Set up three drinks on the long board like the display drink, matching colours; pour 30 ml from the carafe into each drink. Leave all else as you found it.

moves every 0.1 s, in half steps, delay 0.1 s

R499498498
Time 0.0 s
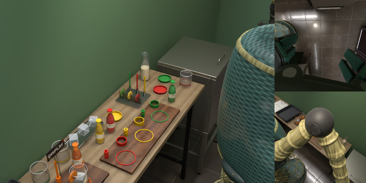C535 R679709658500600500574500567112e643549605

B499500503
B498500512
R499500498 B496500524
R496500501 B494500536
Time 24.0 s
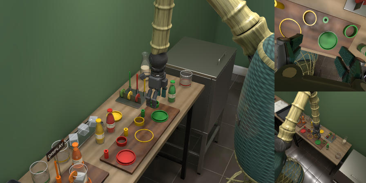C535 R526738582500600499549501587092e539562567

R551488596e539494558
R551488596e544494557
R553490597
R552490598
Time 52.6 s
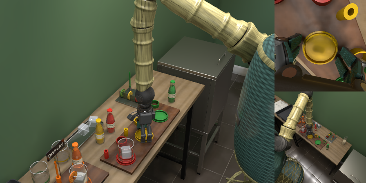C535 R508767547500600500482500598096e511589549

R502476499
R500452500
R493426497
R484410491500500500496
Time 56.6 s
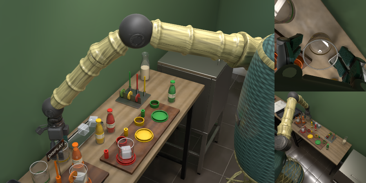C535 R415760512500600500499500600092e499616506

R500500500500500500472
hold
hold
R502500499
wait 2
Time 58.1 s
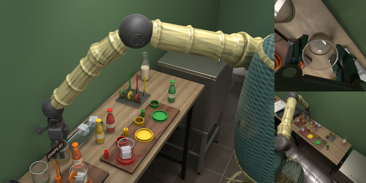C535 R415757512500600500499500600069e500612506

R502398499
R509390503
R522396507
R546412517
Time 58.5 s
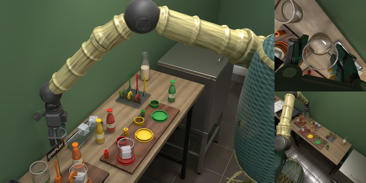C535 R416736513499600500499500600069e507595506

R571432527e546414503
R590458533
R600478536
R601490538
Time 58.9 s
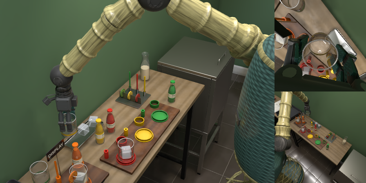C535 R432724519499600500499500600069e516577509

R600494536
R602494537
R602494537
R601492538
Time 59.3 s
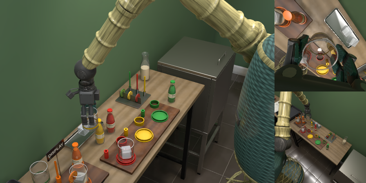C535 R454723527499600500499500600069e525566515

R601494538
R601494538
R602494537
R602494537
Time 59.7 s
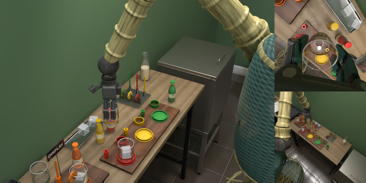C535 R476721535499600500499500600069e533557524

R600496536
R600506536
R594522535
R575552529
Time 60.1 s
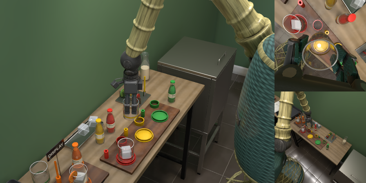C535 R498722543499600500499500600069e539552534

R555578521
R527594511
R507596503
R502580499
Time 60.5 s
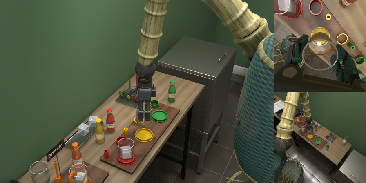C535 R508740547500600500499500600069e526566542

R503556498
R502528499
hold
hold
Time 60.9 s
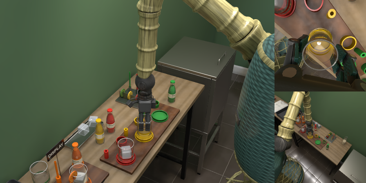C535 R508751547500600500499500600069e521573545

hold
R502508499
R502518499
R499522498
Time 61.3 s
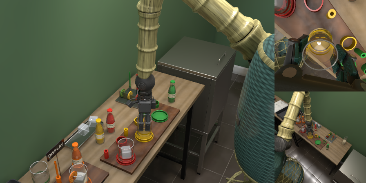C535 R508752547500600500499500600069e519575545

R499520498
R502510499
hold
hold
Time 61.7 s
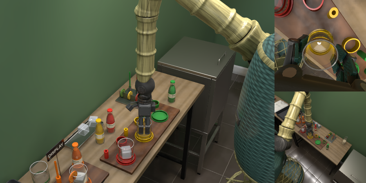C535 R508755547500600500499500600069e518578546

R500500500
R500502500500500500519
hold
hold
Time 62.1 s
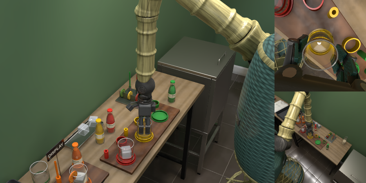C535 R508755547500600500499500600086e518578546

hold
R500494500
R500476500
R499454498
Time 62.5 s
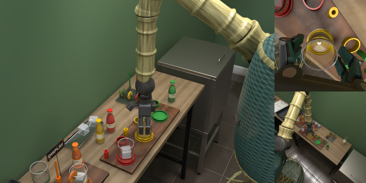C535 R508754547500600500499500600088e519576545

R496428498
R490412500500500500466
R463416503500506500500
R437434507502514499500e530460455
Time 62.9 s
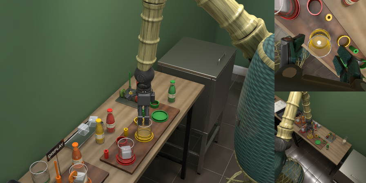C535 R505737547499600500501500600063e530562541

R413462511502520499500e503490454
R403486510499522498500e481516465
R399500511500522500500e468530471
R399504511500522500500e465536473
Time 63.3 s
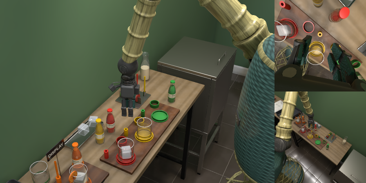C535 R484732550500600500517500599054e527563532

R400504512500522500500e464540476
R399504511501522502500e464542476
R399504511501522502500e464544476
R399504511499522503500e463548477
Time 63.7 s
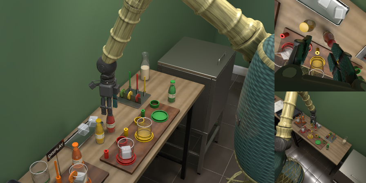C535 R462733552501600500533500594054e519573527

R400508512499522503500e462554480
R403514510501522502500e460560484
R410534510501522502500e456572489
R424556508501520502500
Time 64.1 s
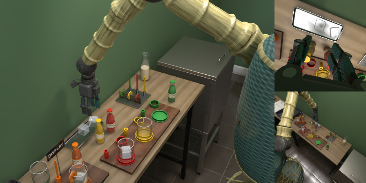C535 R441736554501600500548500588054e510586523

R450578505
R473586504
R492574503
R500552500
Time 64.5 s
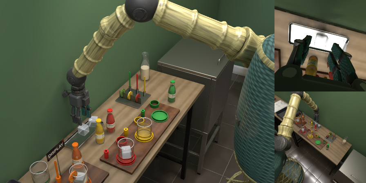C535 R433753555501600500552500585054e502602524

R502526499
R503508501
hold
hold
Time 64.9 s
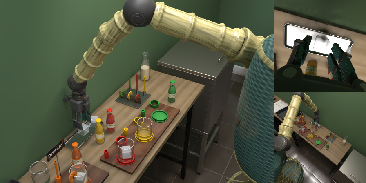C535 R433757555500600500552500585054e501605525

hold
hold
R500510500500498500500
R499522503500496500500
R501528504500496500500
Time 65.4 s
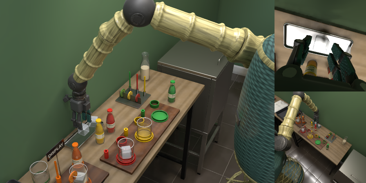C535 R433758555500600500551500586054e501606526

R499524503
R500516500
R502506499
hold
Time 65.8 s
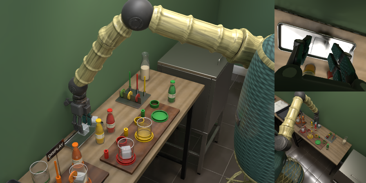C535 R433763556500600500550500587054e500609527

R499500498
R499500498500500500481
R500500500
R500500500
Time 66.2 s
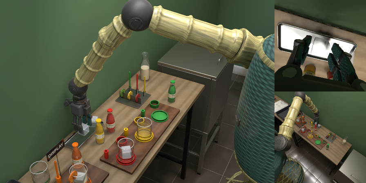C535 R433763556500600500550500587044e500609527

hold
hold
hold
R502476499500500500490
R502450499
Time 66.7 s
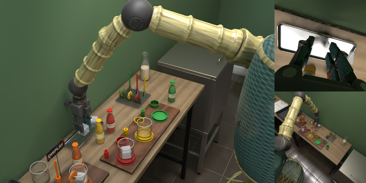C535 R433763556500600500550500587041e500608527

R500422500
R506406498
R518400498
R535404495e541418482
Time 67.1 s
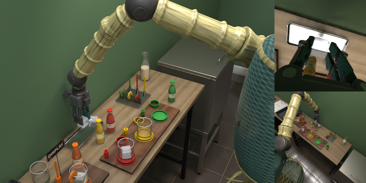C535 R434745556500600500550500587041e506593524

R558420492e545418484
R578436491e548418489
R593454488499498498500e549426494
R599468489
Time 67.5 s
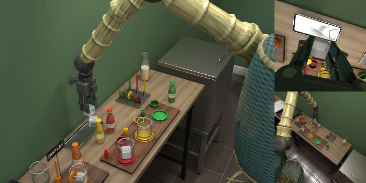C535 R448729554499600500550500587041e517575522

R603476488
R604478485
R604478485
R605478487
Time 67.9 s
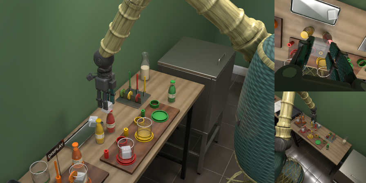C535 R470724552499600500549500587041e528562523

R603478488
R602480487
R602490487
R596506488
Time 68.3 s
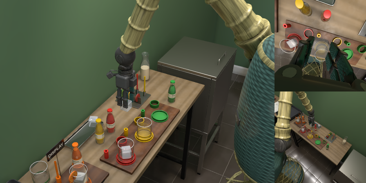C535 R492719549499600500549500587041e538552525

R578540491
R552568494
R527570496
R509552499
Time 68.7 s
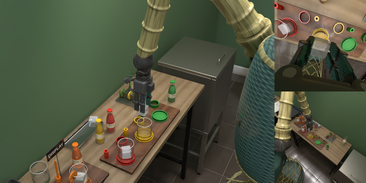C535 R507729547500600500549500587041e534557534

R503526498
R502506499
hold
hold
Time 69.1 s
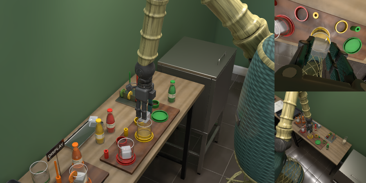C535 R508735547500600500549500587041e531560536

hold
hold
R501510497
R502522499
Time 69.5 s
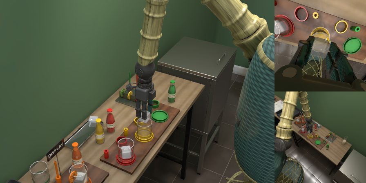C535 R508735547500600500549500587041e531560536

R502532499
R500536500
R502534499
R502526499
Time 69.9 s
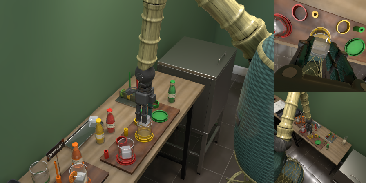C535 R508742547500600500549500587041e526566540

R502514499
hold
hold
R500498500500500500513
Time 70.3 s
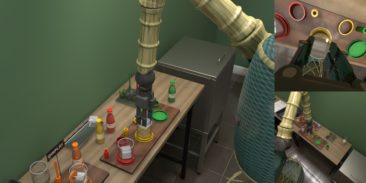C535 R508745547500600500549500587041e524568541

hold
hold
hold
R500496500
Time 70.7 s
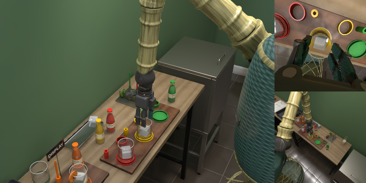C535 R508745547500600500549500587054e524568541

R499478503
R500460510500496500470
R499462523500486500500
R496476534500474500500
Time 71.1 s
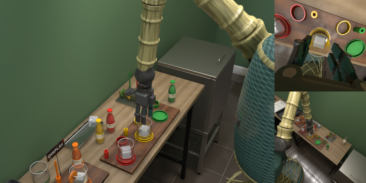C535 R508739549500600500547500588050e529563540

R494492545500466500500
R493502551500464500500
R493506553500464500500
R494504555502466499500
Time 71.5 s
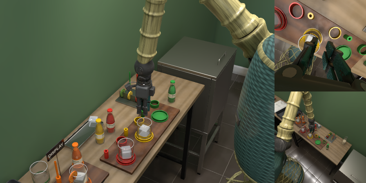C535 R507738559500600499524501597024e531563550

R494504552503466501500
R493504553501464502500
R494504552500464500500
R493504553500466500500
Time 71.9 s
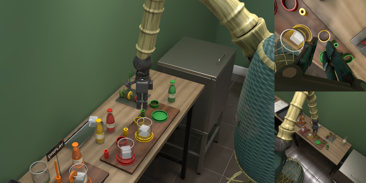C535 R505739571500600500497500600024e533565561

R493504553502466499500
R494504552503466501500e507510536
R494502552501466502500e511510541
R494502552500464500500e515510548
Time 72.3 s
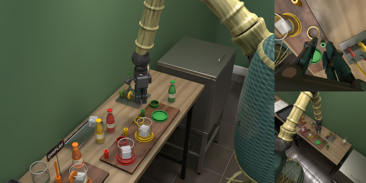C535 R504740582500600500471500596024e536567571

R493504553500464500500
R493504553500466500500
R493504553503466501500
R494504552503464501500
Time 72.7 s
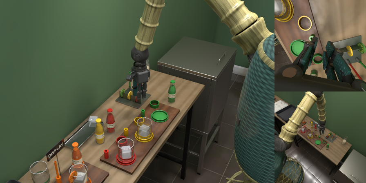C535 R502741594500600499447501585024e540570582

R494504552500464500500
R494502555500466500500
R495506554500466500500
R494510548501466502500
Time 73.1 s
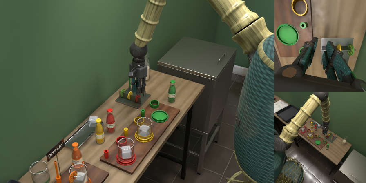C535 R500742606500600500426500567024e546574593

R494518541501468502500
R496526534502472499500
R497536524502484499500
R497540514
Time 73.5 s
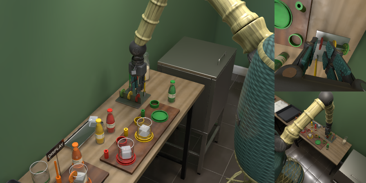C535 R499746615501600500413501549024e547581601

R498526504
hold
hold
hold
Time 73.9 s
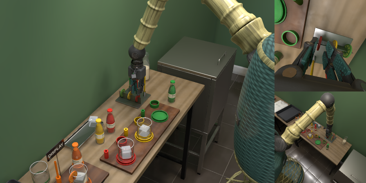C535 R499751616500600500413500549024e545583602

R503512498
R503524498500498500500
R503528498
R502524499
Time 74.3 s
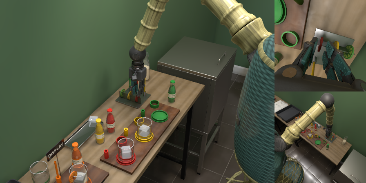C535 R499754616500600500412500548024e543586603

R502516499
R499508498
hold
hold
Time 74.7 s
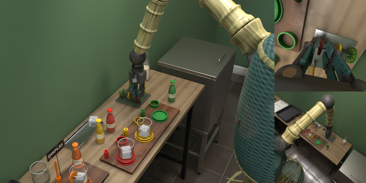C535 R500758616500600500412500548024e542588603

R502498499500500500476
hold
hold
hold
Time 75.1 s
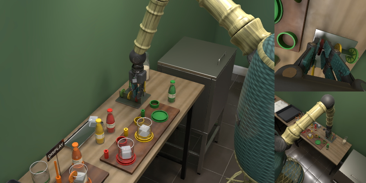C535 R500758616500600500412500548004e542588603

hold
hold
R500476500
R501450497
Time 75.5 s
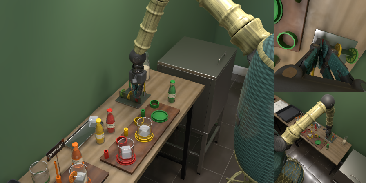C535 R500756616500600500412500548004e543587603

R499424491
R499412481500500500500
R494416456
R491436429
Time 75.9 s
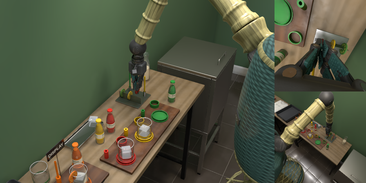C535 R499739611499600500412500548004e550573598

R484464409
R481482397
R484492395
R487494395
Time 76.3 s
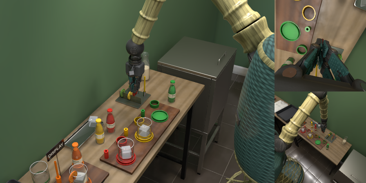C535 R496734590500600501412500548004e544566582

R485494396
R485492396
R485492396
R485494396
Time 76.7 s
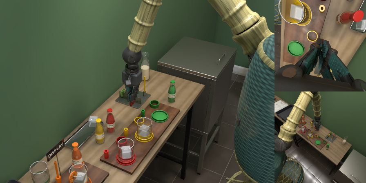C535 R493732568500600501412500548004e537563565

R485494396498502501500
R485492396
R484492395
R484492395
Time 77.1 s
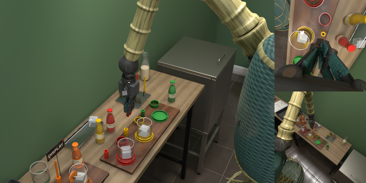C535 R490731545500600501413500549004e532561548

R485492396
R485492396e491496422
R485492396e493498422
R485494396e494500427
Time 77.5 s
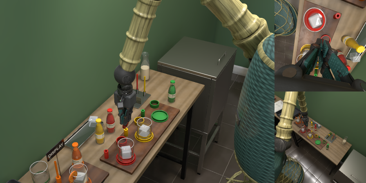C535 R487730523500600501413500549004e530560530

R486500401e492506431
R488510411e489514437
R491526441e481524457
R495534472e477528480
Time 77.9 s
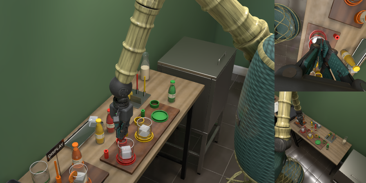C535 R484732505500600501413499549004e528563515

R498526494e483520497
Re494506502
hold
R502498499
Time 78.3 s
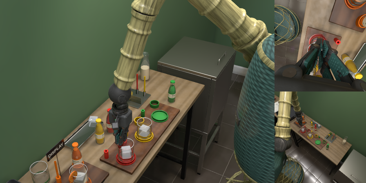C535 R484735504500600500413500549004e525565515

R502502499
R500512500
R500522500
R499530498
